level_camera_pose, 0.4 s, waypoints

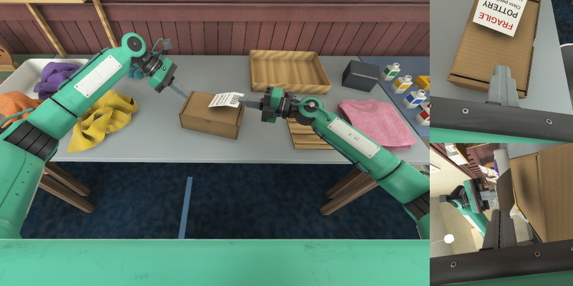R 92 448 499, -93 11 36, 9 99 -6, 0. L -103 451 539, 69 71 -14, -19 -1 -98, 0. Base. Head 0 54. Camera 1341, 0 81 59, 100 0 0
R523612375407511536509599494000 L474613385569571486481499402000 B500500500 E500500

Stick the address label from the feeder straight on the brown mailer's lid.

R511615378403510523509600497000 L476613389568571481473500404000
